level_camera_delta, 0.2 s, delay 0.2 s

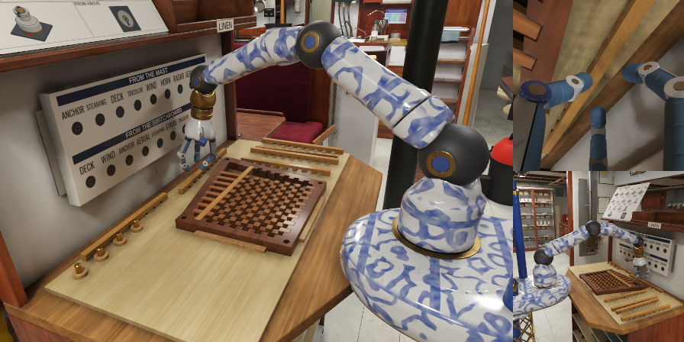R -182 430 959, -17 98 5, -93 -18 31, 42, tips 0 -16 147, 30 18 147, -31 18 146. Base. Camera 487, -1 43 90, 100 2 0

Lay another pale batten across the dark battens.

R501508499500500500501i500500500m500500500 B500500500
